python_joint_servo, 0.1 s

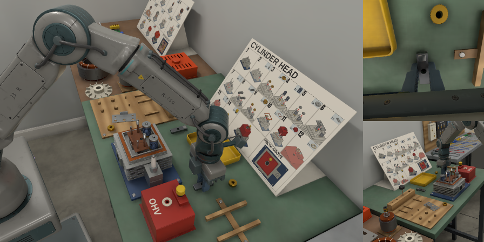R joints 15 39 -22 93 17 51 -32, 537 -280 813, 1 -1 -100, -19 -98 0, 17. Torso joints 399. Base. Camera 188 -606 1454, 46 59 -66, 81 -58 5
arm.servo_j([0.264, 0.675, -0.382, 1.619, 0.300, 0.899, -0.565])
arm.gripper.move(0.017)
torso.move(0.399)
base.move(0.000, 0.000, 0.000)

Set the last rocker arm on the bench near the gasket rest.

arm.gripper.move(0.029)
